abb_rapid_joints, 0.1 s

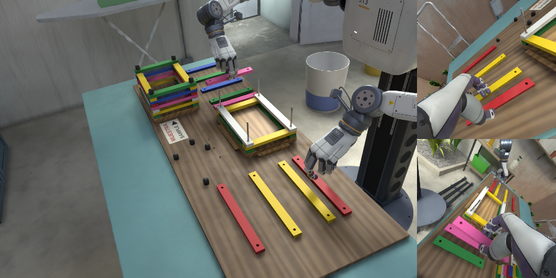R joints 68 76 -71 105 116 -69 -63, 454 -313 130, 0 -1 -100, 10 99 -1, 19, tips 16 30 124, 24 64 125, 6 64 125, -10 41 57, -21 41 53. L joints 78 61 -99 130 37 -66 76, 472 199 67, 0 0 -100, -99 10 0, 35, tips 15 -22 124, 23 -72 125, 6 -72 125, -10 -40 66, -21 -40 59. Torso joints 667. Base. Camera 999 694 756, -31 -72 -63, -88 46 -10
T_ROB_R: MoveAbsJ [67.5,75.9,-71.0,104.6,116.1,-69.3,-62.5], vmax, fine, tool0;
T_ROB_R: g_MoveTo 18.7;
T_ROB_R: Set_thumb [15.6,30.4,124.3];
T_ROB_R: Set_index [24.0,64.4,124.8];
T_ROB_R: Set_middle [5.9,63.9,125.1];
T_ROB_R: Set_ring [-9.7,41.3,57.5];
T_ROB_R: Set_little [-21.4,40.7,52.5];
T_ROB_L: MoveAbsJ [78.1,61.2,-98.5,129.6,36.9,-66.2,75.8], vmax, fine, tool0;
T_ROB_L: g_MoveTo 34.5;
T_ROB_L: Set_thumb [15.1,-22.3,124.3];
T_ROB_L: Set_index [23.5,-71.8,125.2];
T_ROB_L: Set_middle [6.1,-71.9,125.1];
T_ROB_L: Set_ring [-9.9,-39.9,65.7];
T_ROB_L: Set_little [-21.1,-39.5,59.3];
Set_torso [667.2];
Set_base [0.0,0.0,0.0];

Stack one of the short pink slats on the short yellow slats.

T_ROB_R: MoveAbsJ [74.0,70.6,-73.4,107.9,113.8,-68.7,-52.4], vmax, fine, tool0;
T_ROB_R: g_MoveTo 4.0;
T_ROB_R: Set_thumb [17.0,48.8,117.6];
T_ROB_R: Set_index [22.7,55.0,122.1];
T_ROB_R: Set_middle [5.5,53.7,121.3];
T_ROB_R: Set_ring [-9.7,42.1,55.8];
T_ROB_R: Set_little [-21.4,41.6,50.7];
T_ROB_L: MoveAbsJ [78.0,61.3,-98.5,129.6,36.7,-66.1,75.8], vmax, fine, tool0;
T_ROB_L: Set_thumb [15.3,-21.8,124.3];
T_ROB_L: Set_index [23.5,-71.6,125.1];
T_ROB_L: Set_middle [6.1,-71.7,125.0];
T_ROB_L: Set_ring [-9.9,-39.8,64.8];
T_ROB_L: Set_little [-20.8,-39.5,59.3];
Set_torso [665.6];
Set_base [0.0,0.2,0.0];
